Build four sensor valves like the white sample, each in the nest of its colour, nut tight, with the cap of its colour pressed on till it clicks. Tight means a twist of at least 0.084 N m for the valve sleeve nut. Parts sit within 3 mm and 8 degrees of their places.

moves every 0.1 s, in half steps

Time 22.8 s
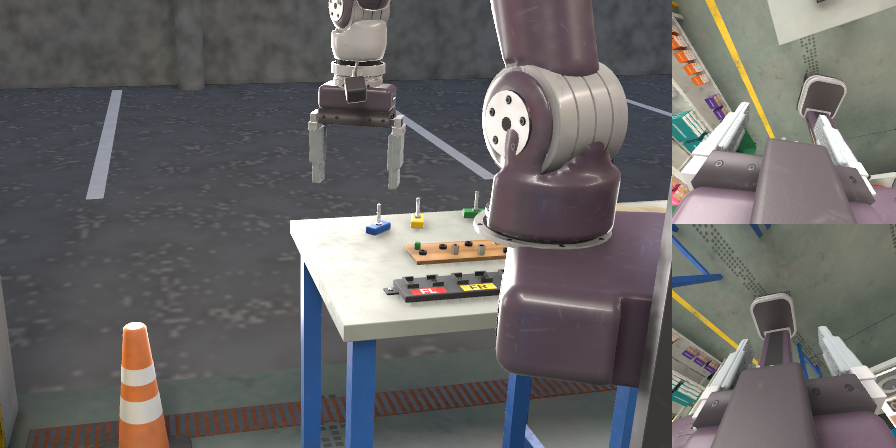C519 R645579474500600499597499475094e642464435 L506577511500600499597499475094e529470468

R502498498 L502498498
B501500503
B505499509
R500500498 B511498518
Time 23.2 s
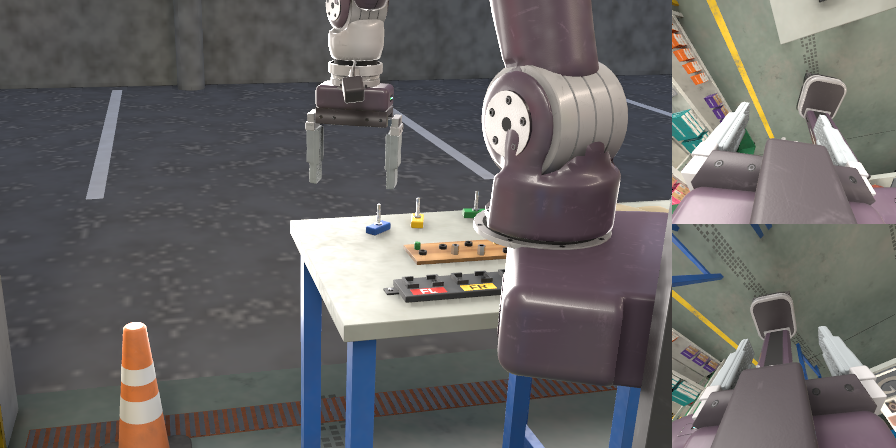C519 R645579476500600499597499477094e642464436 L504577510500600499597499477094e529470468

B517497528
B522497537
B527496545
B532496553
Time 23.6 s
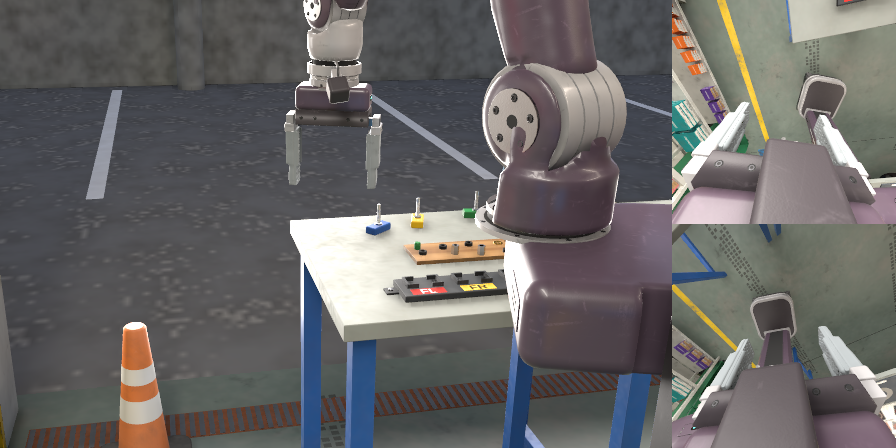C519 R640579491500600499599499489094e642464450 L497577509500600499599499488094e526470470

B536496560
B540495567
B543495572
B545495576
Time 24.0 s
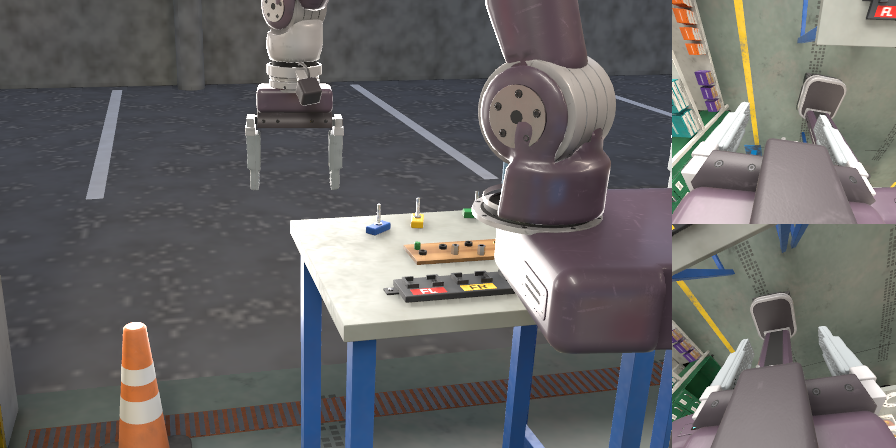C519 R628579516501600499600499509094e638464475 L484577505501600499600499508094e521470472

B547495580
B549495582
B549495583
B550495583
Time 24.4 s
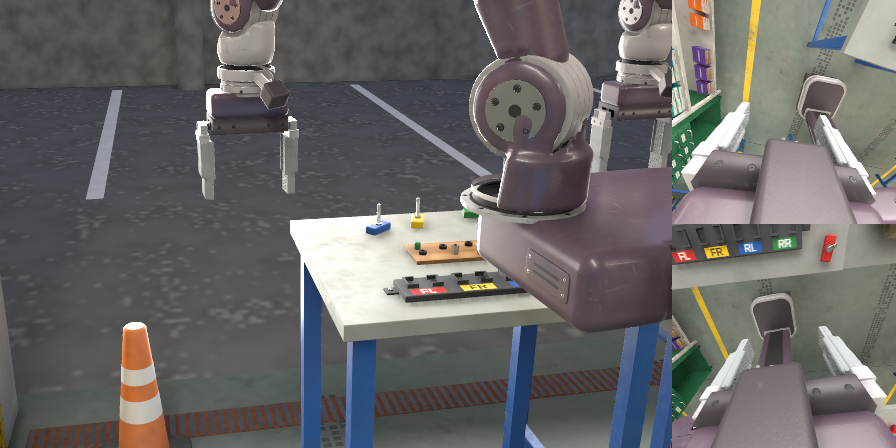C519 R606579542501600499595499533094e626464504 L469577496501600499595499532094e513470473

B549495582
B548495581
B546495578
B543495573
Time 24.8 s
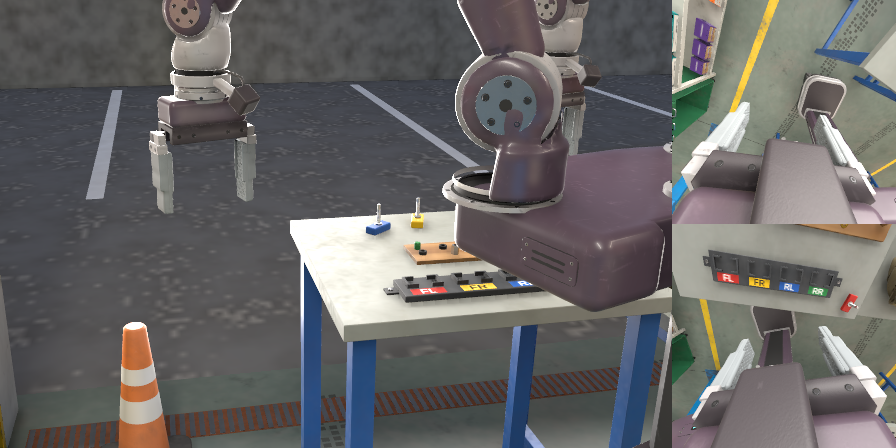C519 R580579561501600499584499554094e608464529 L458577485501600500585499553094e506470472

B540495567
B536495561
B532496554
B527497546
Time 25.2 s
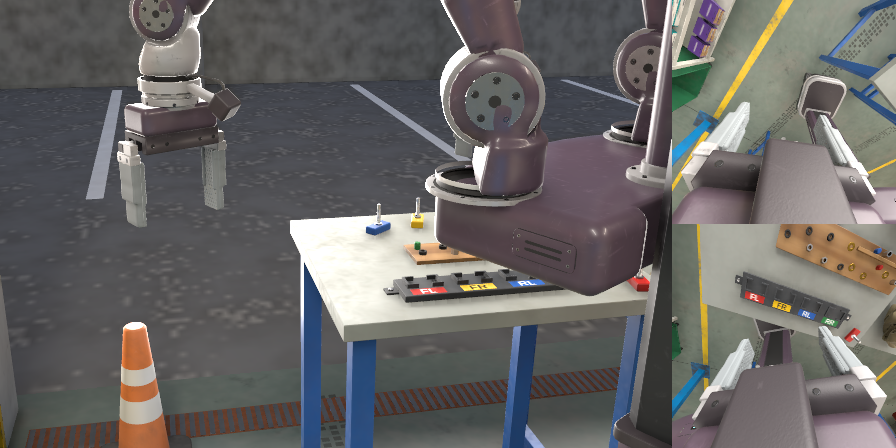C519 R559579571501600500574499567094e591464545 L451577475501600500574499567094e501470471

B523497538
B517497529
B512498520
B506499510
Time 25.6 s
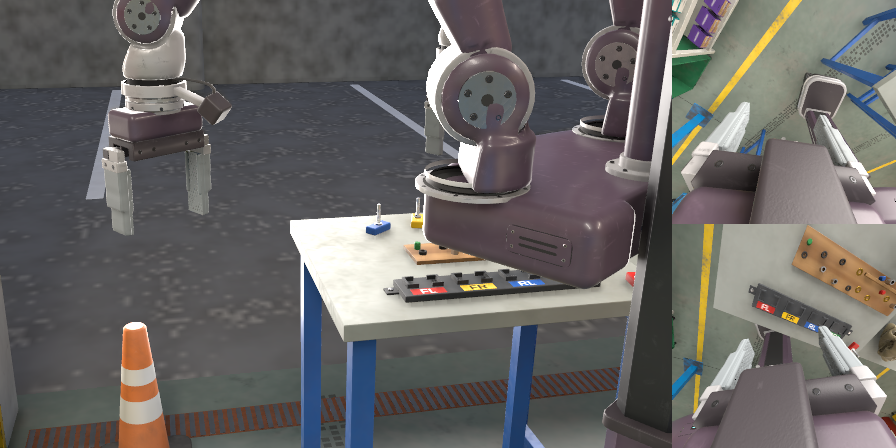C519 R548579574501600500568499573094e581464552 L449577470501600500568499573094e498470469

hold
hold
hold
hold
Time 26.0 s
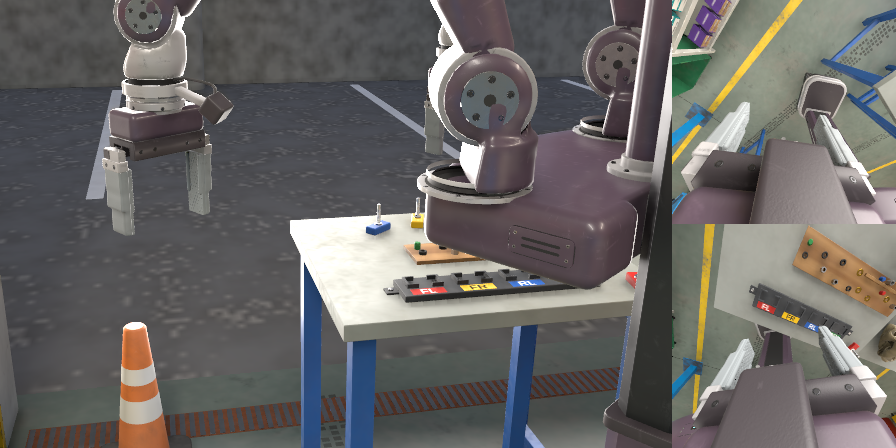C519 R549579574501600500568499573094e581464552 L449577470501600500568499573094e498470469

hold
hold
hold
hold
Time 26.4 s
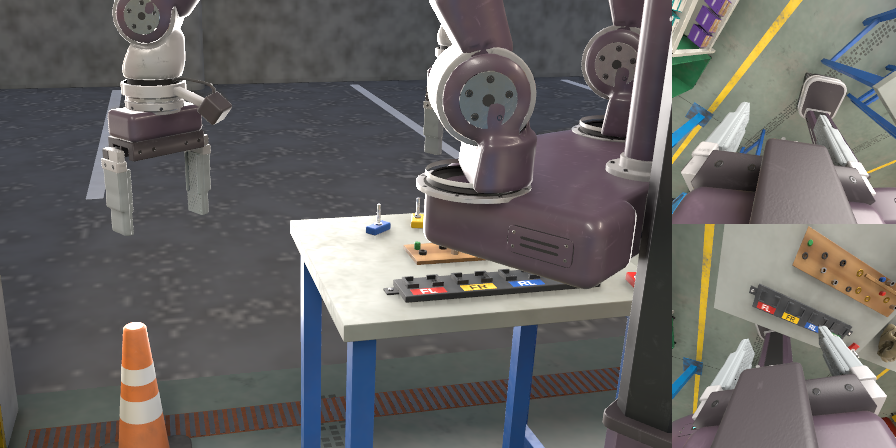C519 R548579574501600500568499573094e581464552 L449577470501600500568499573094e498470470

R504496500 L504496500
R502488500e500488500 L502486500e500488500
R502472500e498472500 L502470500e500472500
R502456500e502458500 L502456500e500460500
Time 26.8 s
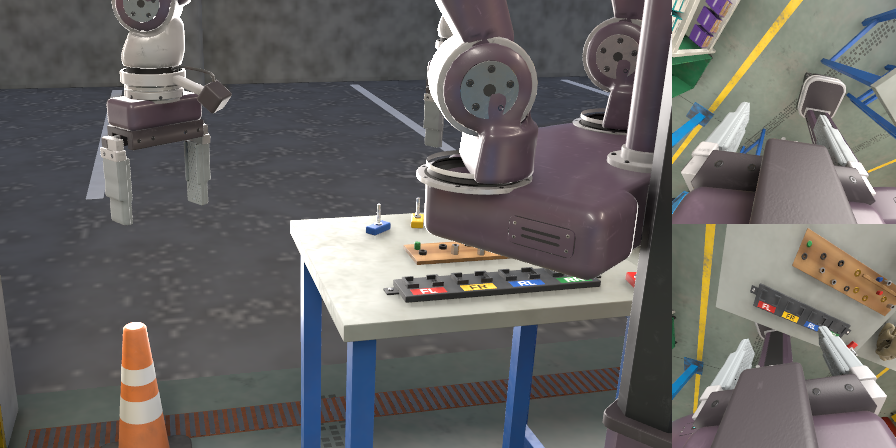C519 R548575574501600500568499573094e581461552 L449573470501600500568499573094e498467470

R504450500e504456498 L504450500e502456500
R504454500e502456498 L504452500e502456500
R502466500e494462504 L504464500e496462500
R502482500e494478504 L502482500e494478500
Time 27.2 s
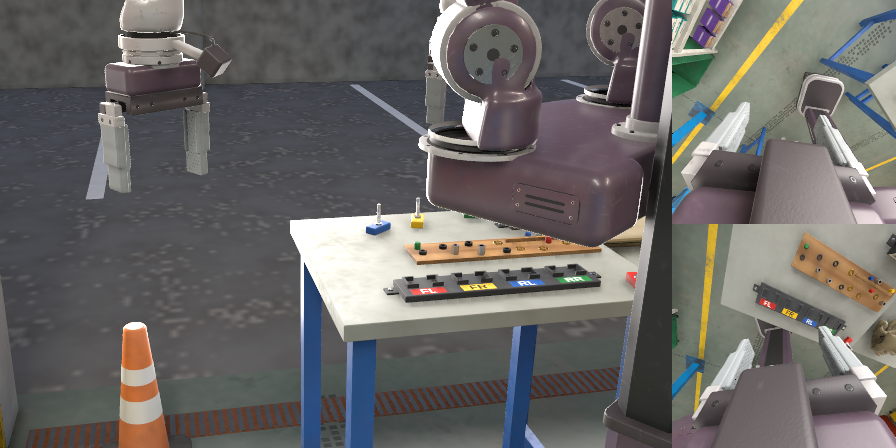C519 R549567574501600500568499573094e581452552 L449565470501600500568499573094e498458470

hold
R502500500
hold
hold
R498508514500500500460
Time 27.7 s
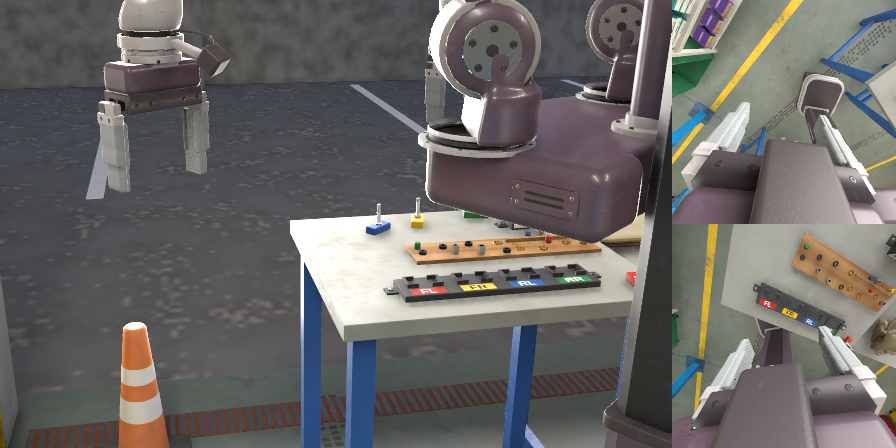C519 R548567574501600500568499573094e581452552 L449565470501600500568499573094e498458470

R491520532500498500460
R482538560500498500460
R472552585500498502470
R466564599502498502500
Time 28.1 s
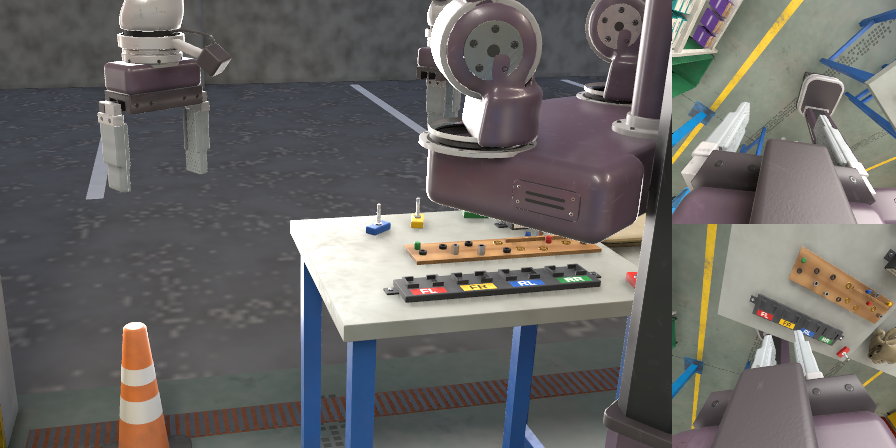C519 R544574586501600499567500574024e572458563 L449565470501600500568499573094e498458470

R465566605502496500500
R465566605502496500500
R465568605502496502500
R465568605
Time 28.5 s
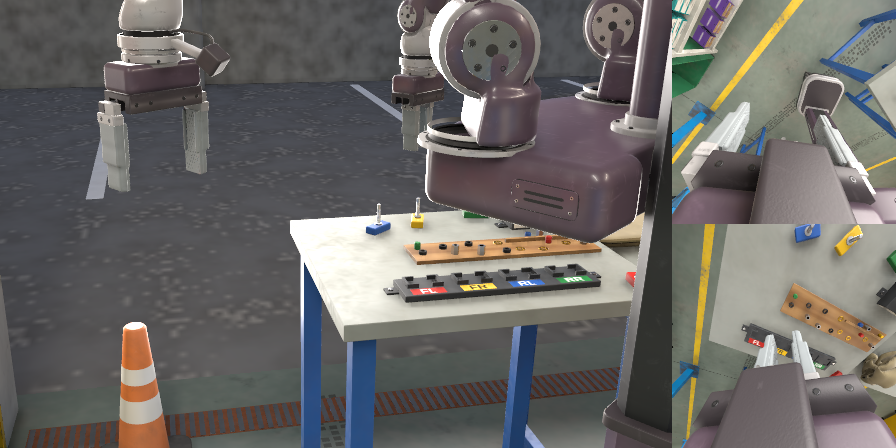C519 R536589608501600498565500576024e562474580 L449565470501600500568499573094e498457470

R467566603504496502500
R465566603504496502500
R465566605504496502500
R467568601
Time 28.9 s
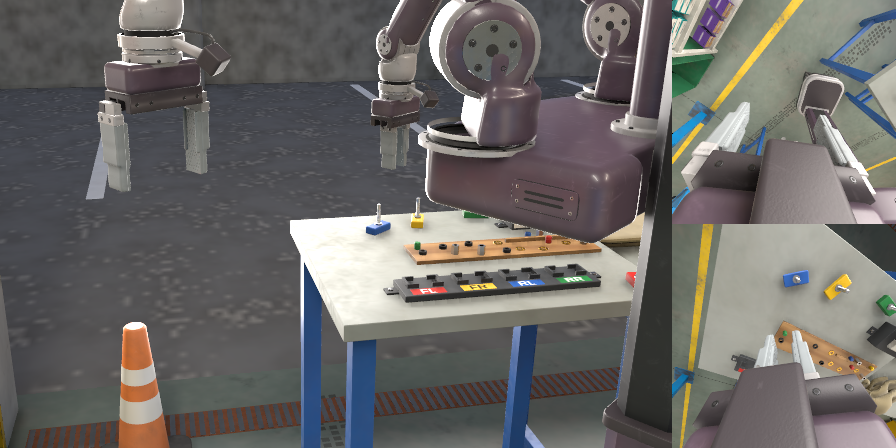C519 R529604630501600499564500577024e557494594 L449565470501600500568499573094e498457469

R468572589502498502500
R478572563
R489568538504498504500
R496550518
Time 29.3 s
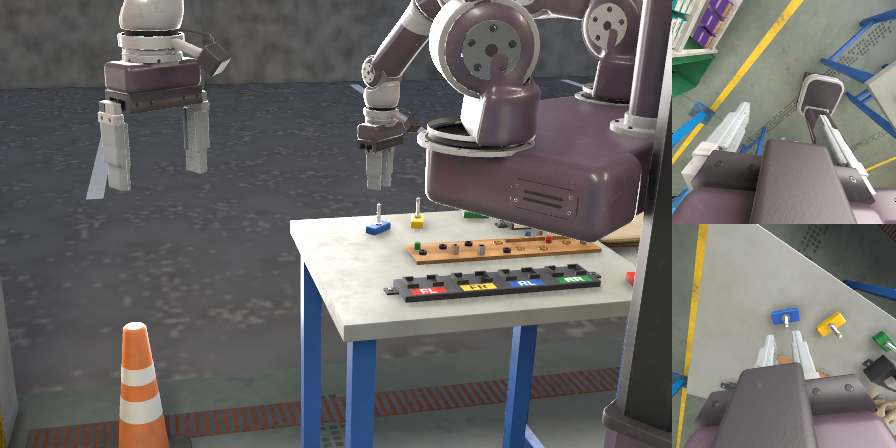C519 R524619644501600498563501578024e555517601 L449565470501600500568499573094e498457469

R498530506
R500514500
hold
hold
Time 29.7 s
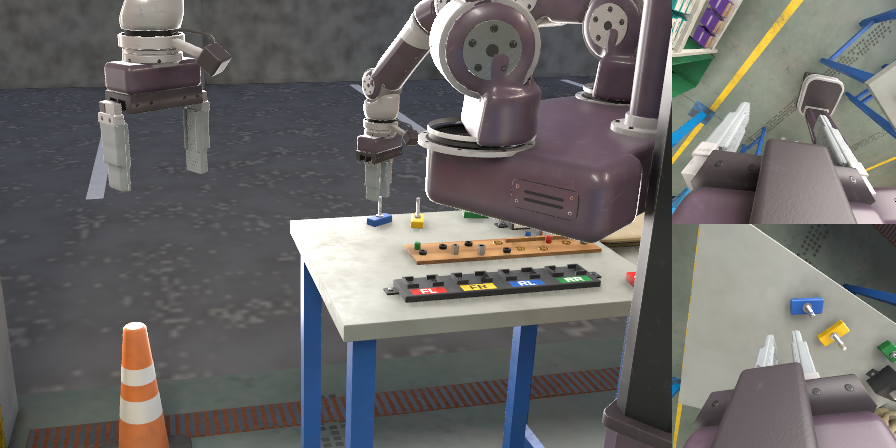C519 R524623645500600500562500578024e555522601 L449565470501600500568499573094e498457469

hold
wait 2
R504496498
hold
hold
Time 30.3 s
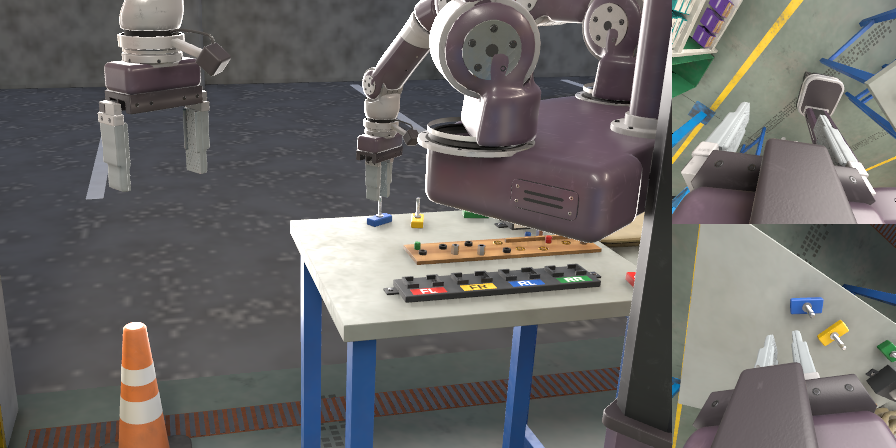C519 R524623645500600500562500578024e555521601 L449565470501600500568499573094e498457469

hold
R502494516500506500500
R505490534500510500500
R505490548500514500500
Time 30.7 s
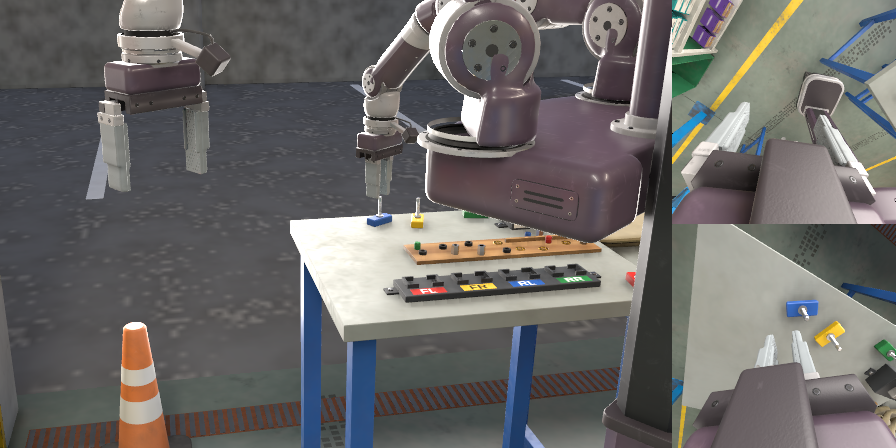C519 R524622648500600500565500576024e556523602 L449565470501600500568499573094e498457469

R505492548500514500500
R505494528500510500500
hold
R502498500
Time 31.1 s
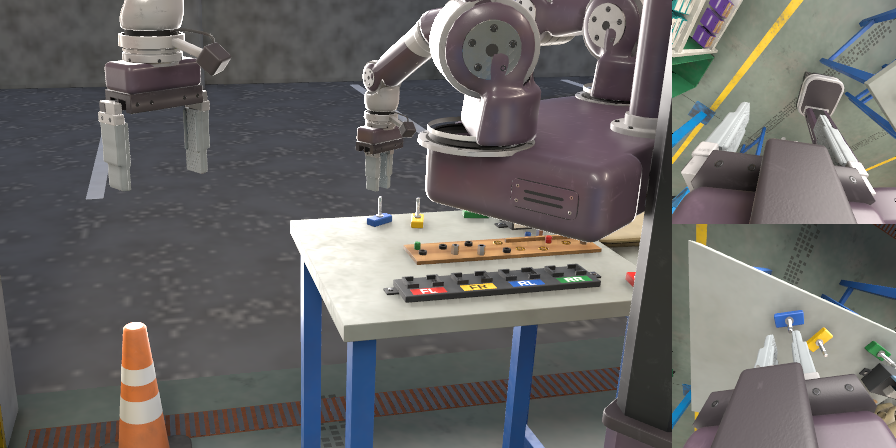C519 R525621655500600499571500571024e558531604 L449565470501600500568499573094e498457469

R502498498
hold
hold
hold
R504498500
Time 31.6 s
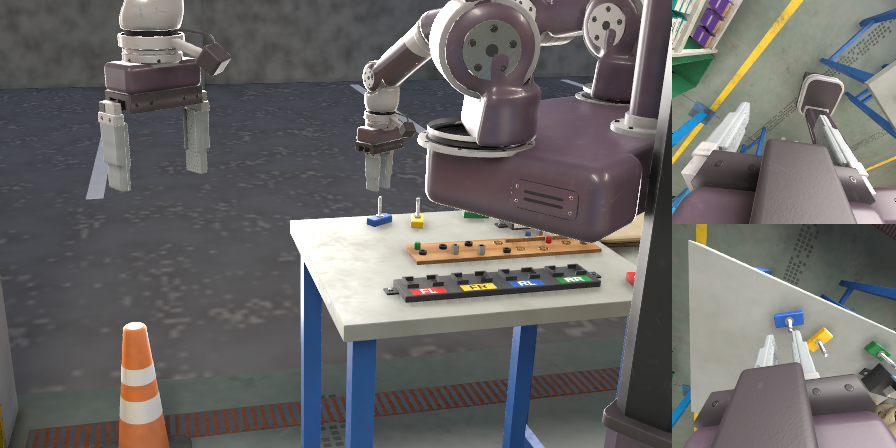C519 R524622655500600500571500571024e558531604 L449565470501600500568499573094e498457469

R506498500 B500500501
R508498500500502500500 B500501502
R510498500 B501501503
R512498502500502500500 B501501504
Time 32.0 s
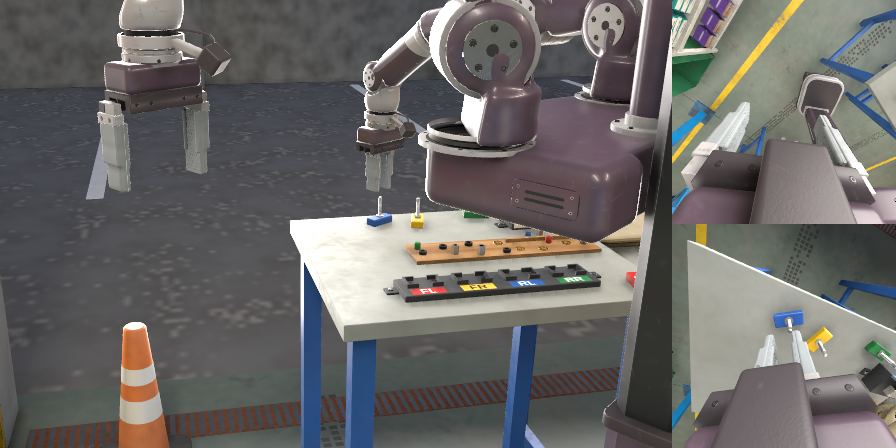C519 R525622655500600500571500571024e557530604 L449565469501600500568499573094e498457469

R514498504 B501501504
R518498504500502500500 B501502505
R520498503 B501502506
R520498503500502500500 B501502506
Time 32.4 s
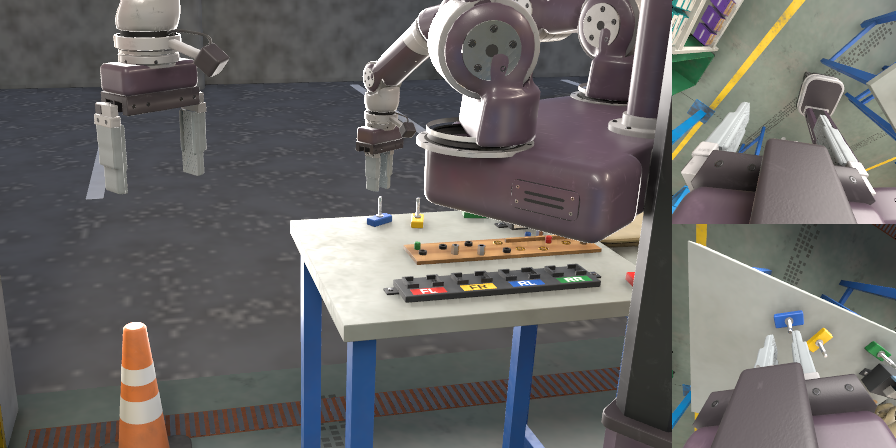C519 R525622655500600500571500571024e557529605 L448565467501600500567499574094e497457468

R522498505500504500500 B501502506
R524496507e508486510 Le496500500 B502503507
R526496507500504500500 B502503508
R528500505 B502503509
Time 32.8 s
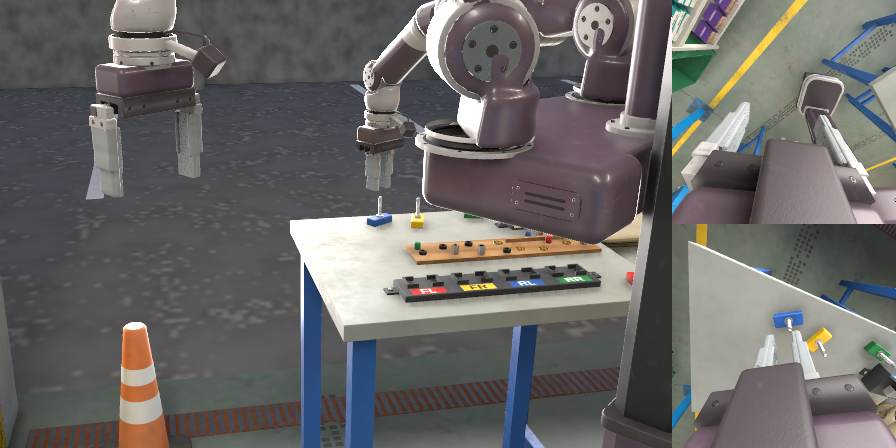C519 R525621655500600499571500570024e555526606 L448565464501600500565499576094e496457465

R528498507500504500500 B501502509
R530496507 B501503509
R532498507500504500500 B502503510
R530498507 B502503510
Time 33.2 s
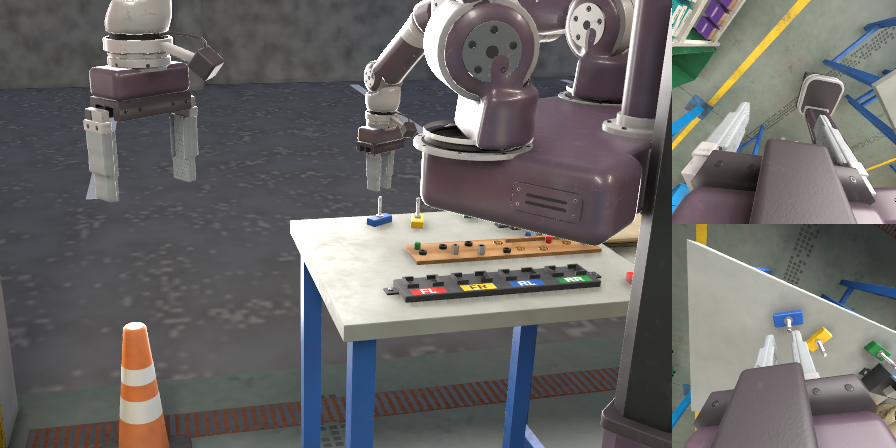C519 R525622655500600499571501571024e554524606 L447564460501600500563499577094e496457463

R530498509500504500500 B502503510
R532498509500504500500 B502503510
R532498509500504500500 B502503510
R532498509500504500500 B502504510
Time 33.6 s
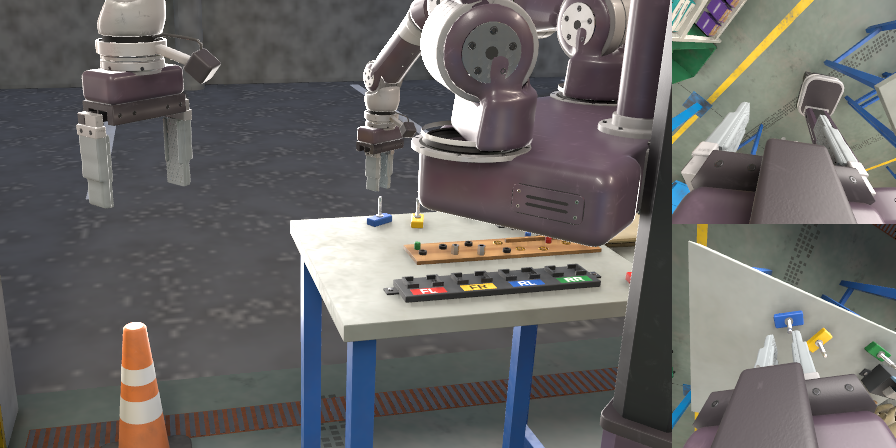C519 R525622655500600499571501571024e552522607 L447565456501600500561499579094e495457460

R532498507500504500500 B502504510
R528498505502504498500 B502503509
R528498507502504498500 B502503509
R528498509500504500500 B502503509
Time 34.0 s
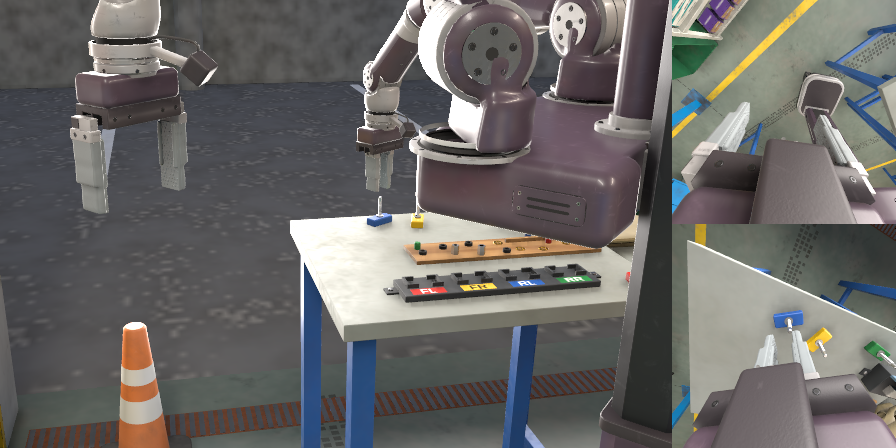C519 R525621655500600500571500571024e550520608 L446565451501600500559499581094e495457457

R530498509500504500500 B502503509
R528498507500504500500 B502503509
R526498505 B501503509
R524498505500502500500 B501502508
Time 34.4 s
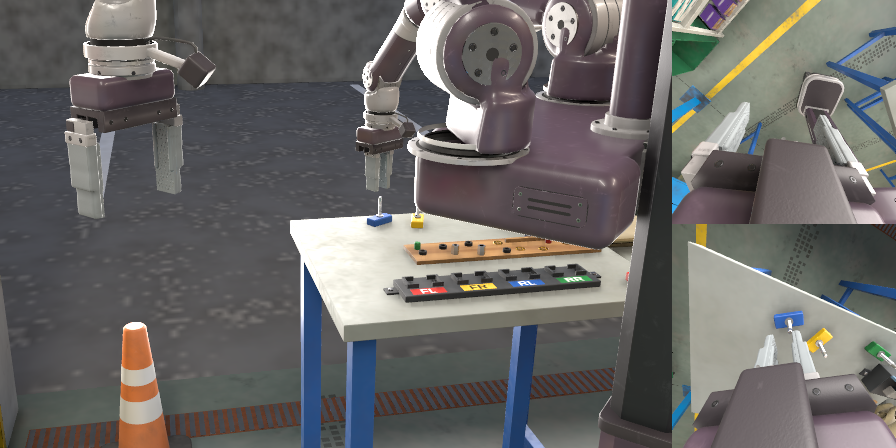C519 R524622655500600500571500571024e549519608 L446565447501600500557499582094e494457454

R522498505500504500500 B501502507
R520498505 B502502506
R518498506500502500500 B501502505
R516498506500502500500 B501502505
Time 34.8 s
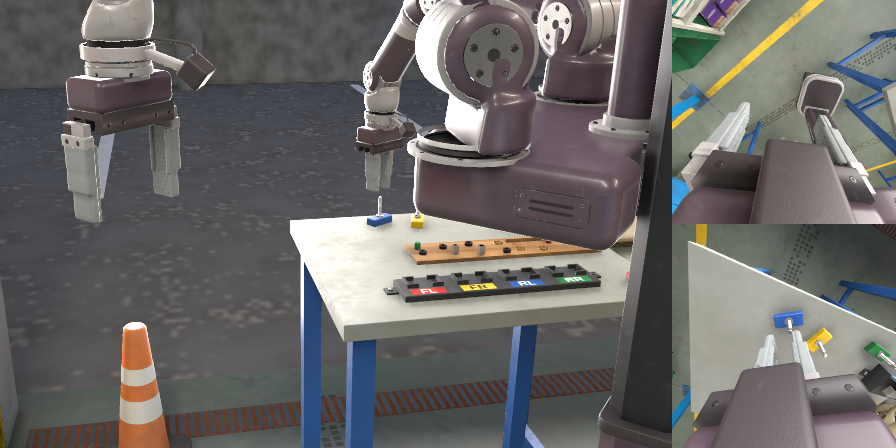C519 R524622655500600500571500571024e548518608 L446565445501600500555499584094e494457452

R514498504500502500500 B501501505
R512496502 B501501504
R510498502 B500501503
R508498500
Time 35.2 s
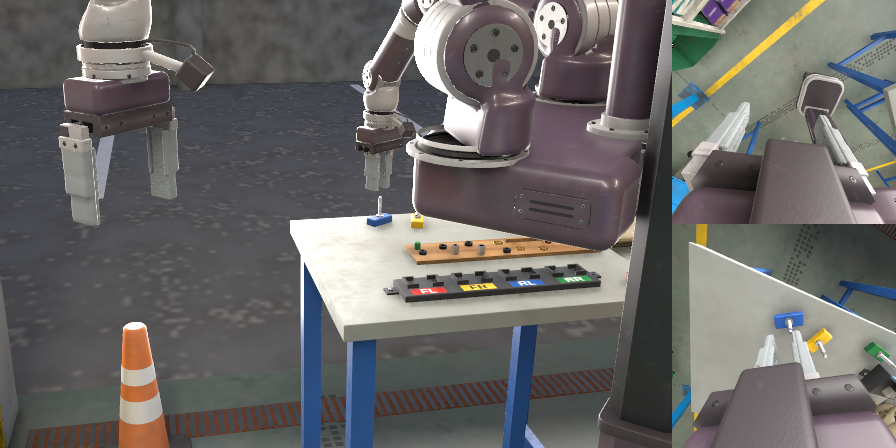C519 R524621655500600500570500571024e548518608 L446565443501600500554499584094e494457451

R506498498500502500500
B501500501
hold
hold
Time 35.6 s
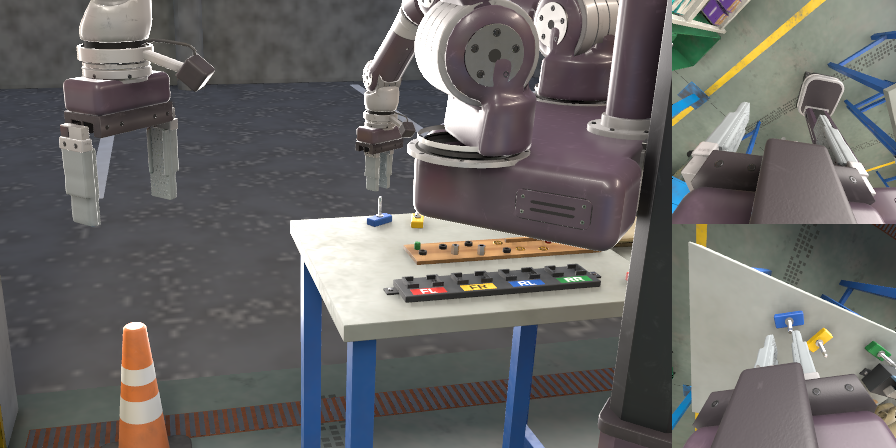C519 R524621655500600500571500571024e547518608 L446564443501600500554499584094e494457451

hold
hold
R510510504
R516528512
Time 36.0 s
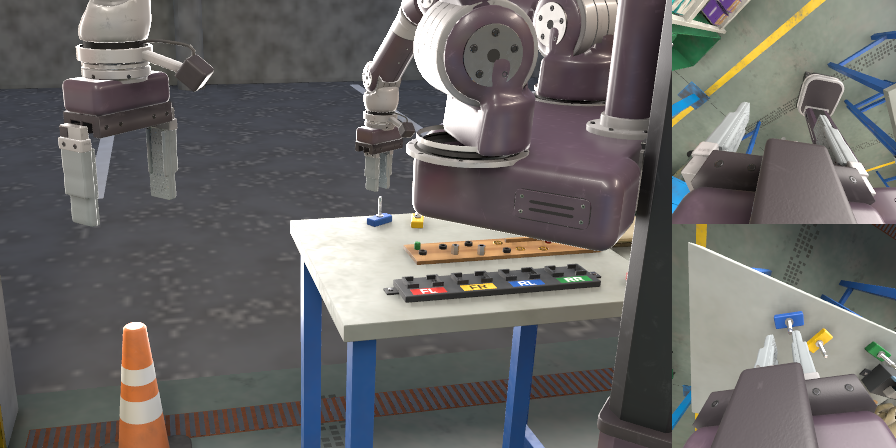C519 R525622655500600500571500571024e548519609 L446565443501600500554499584094e494457451

R512548510
R504558504
R502550498
R502532498
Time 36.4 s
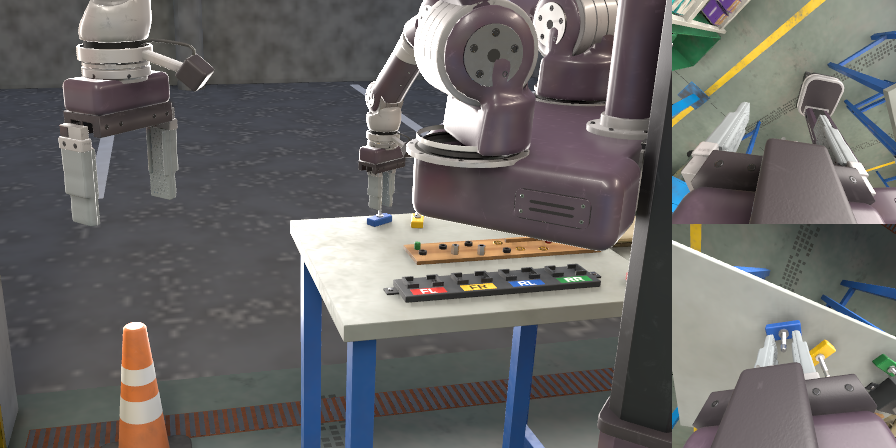C519 R526633657500600499571501571024e549530609 L446565443501600500554500584094e494457451

R500514498
hold
hold
R502498498
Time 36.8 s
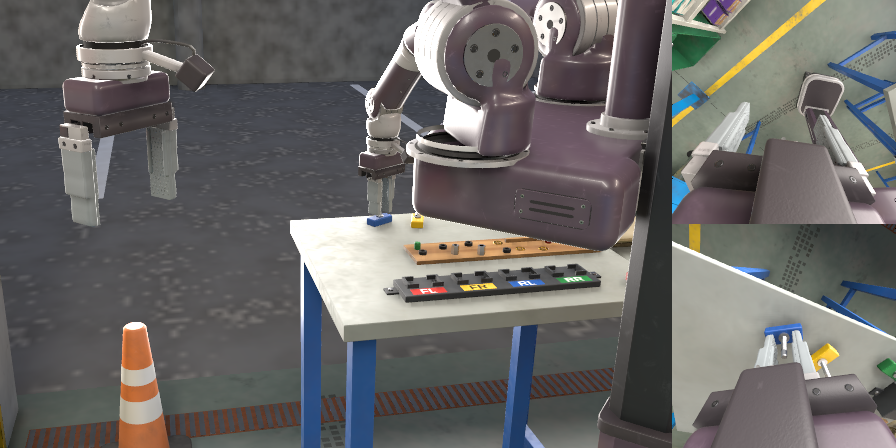C519 R526635657500600499571500571024e549533609 L446565443501600500554499584094e494457451

R502498498502500500476
hold
hold
hold
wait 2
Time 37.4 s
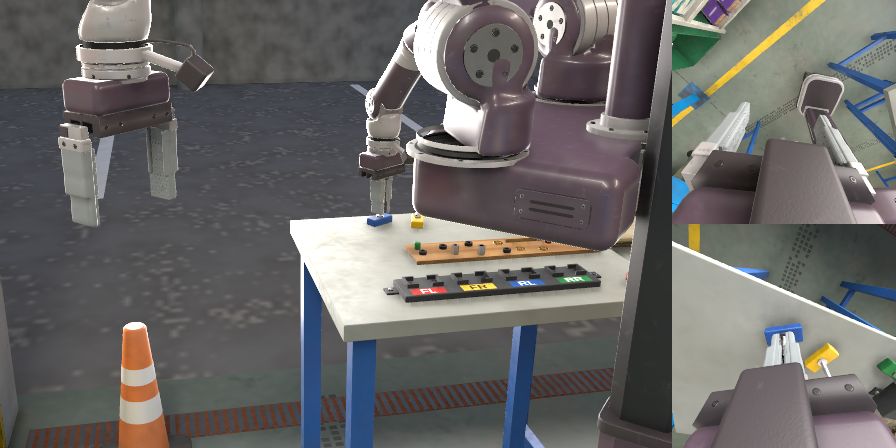C519 R526635657500600500571500571007e549532609 L446565443501600500554499584094e494457451

R502482498
R506464494
R523456469500506500500
R548460437498512500500
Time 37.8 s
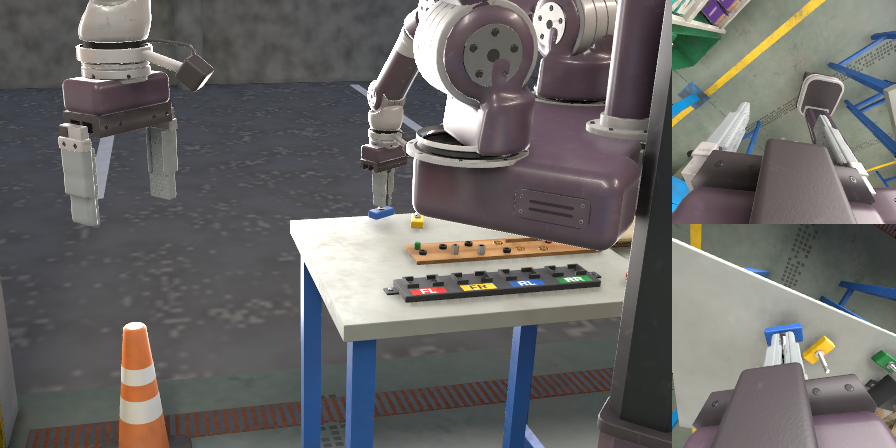C519 R528630654500600501572500569007e549523609 L446565443501600500554500584094e494457451

R566470414498516500500
R576482402498520500500
R579492398498520498500
R579494396498520498500
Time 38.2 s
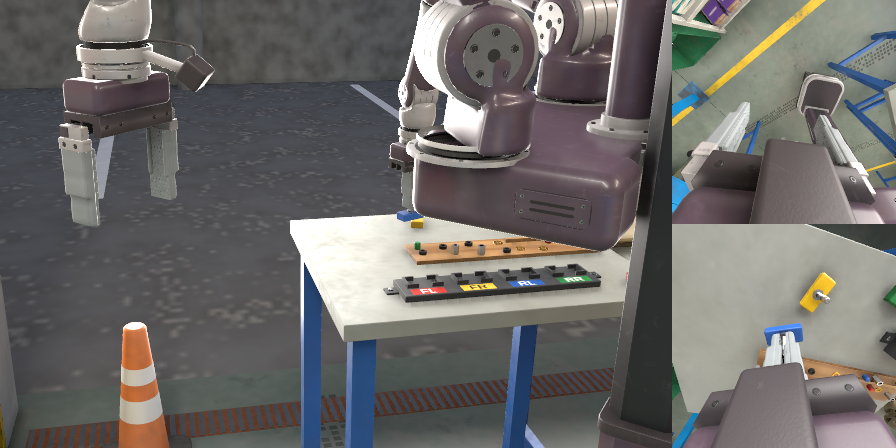C519 R542626635499600501580500559007e553504608 L446565443501600500554499584094e494457451

R577494398498520498500
R579492398498520498500
R579494396498520500500e532476503 Le500502500
R579494396498520500500
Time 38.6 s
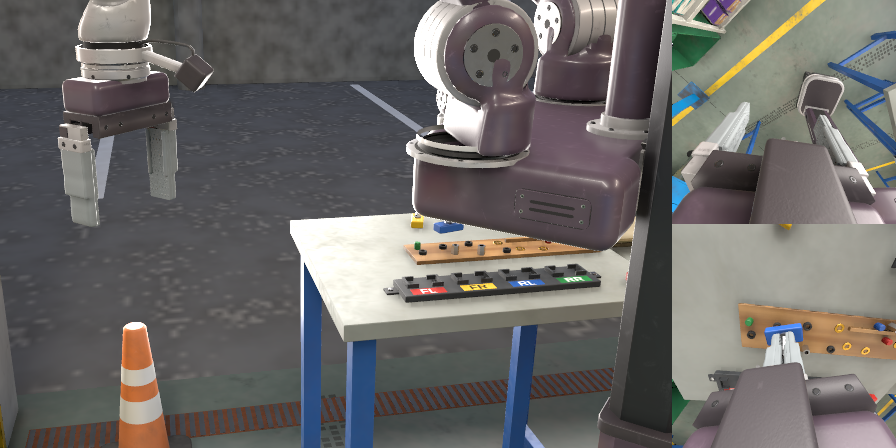C519 R558624613500600501588500547007e560497607 L446565443501600500554499584094e494457451

R580494400498520500500
R579494398500520498500
R578494400500520498500
R574494406500518498500
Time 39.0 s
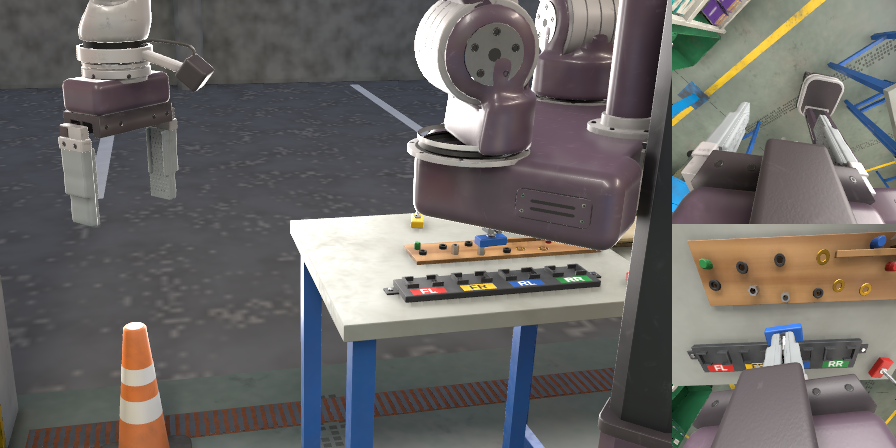C519 R574623592499600501594501533007e571498608 L446565443501600500554499584094e494457451

R560502422500514498500
R545512441498512498500
R525518467
R510520488
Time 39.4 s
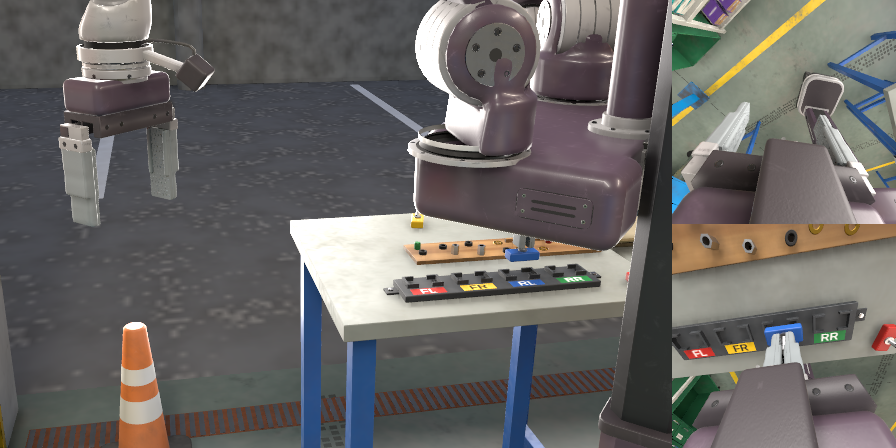C519 R583624579499600500597500525007e582505610 L446564443501600500554499584094e494458451

R504514498
hold
hold
R500498498
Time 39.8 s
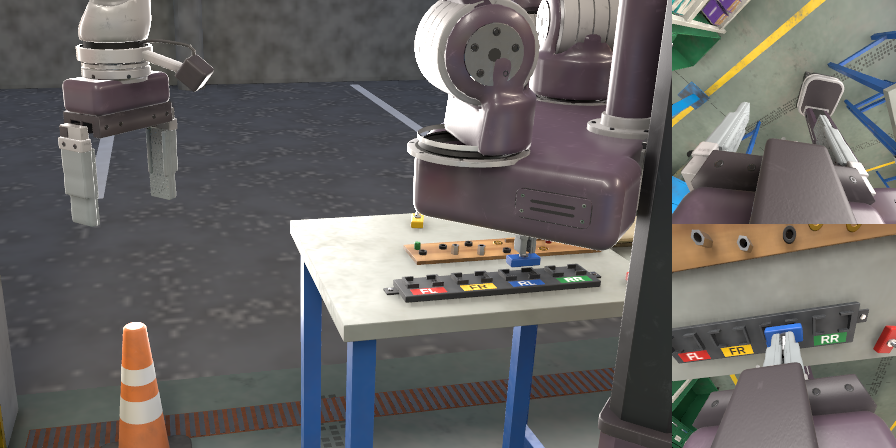C519 R584626579500600500597500525007e582507610 L446565443501600500554499584094e494457451

hold
R500498498
R494498492502500500500
R490498488
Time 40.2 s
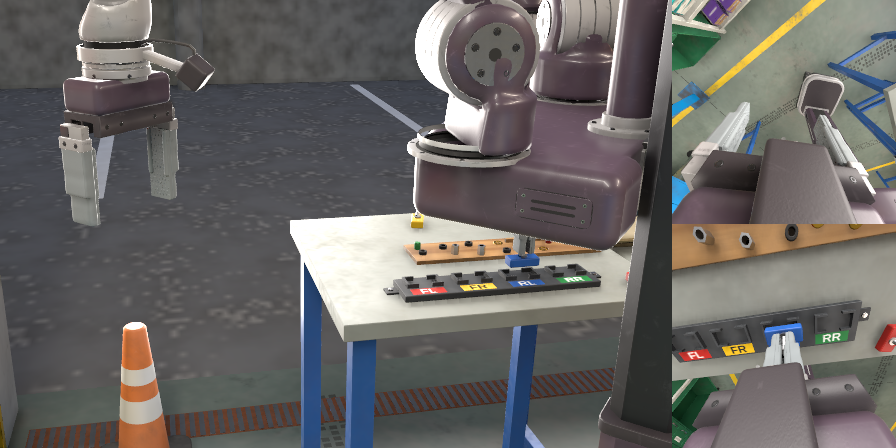C519 R583626578500600501597500525007e581507610 L446564443501600500554500584094e494457451

R492500490502500500500
hold
hold
R502498500
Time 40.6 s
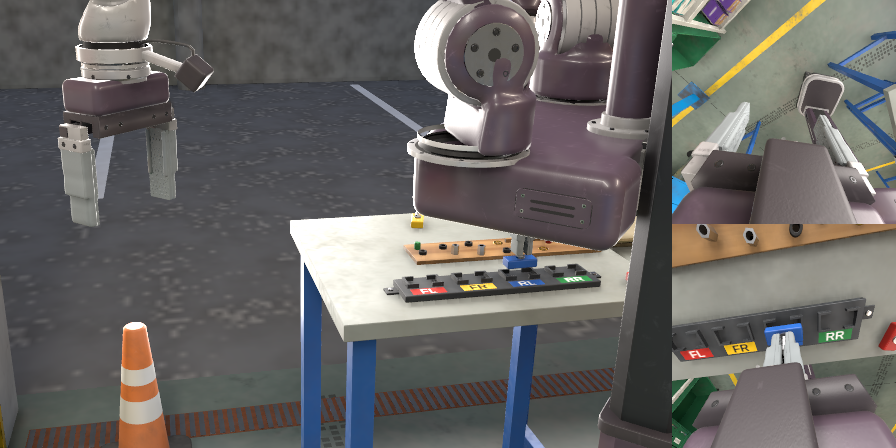C519 R582626577500600501597500525007e579508610 L446565443501600500554499584094e494457451

hold
R502504500496500496500
R502510500490502494500
R500512500490502494500
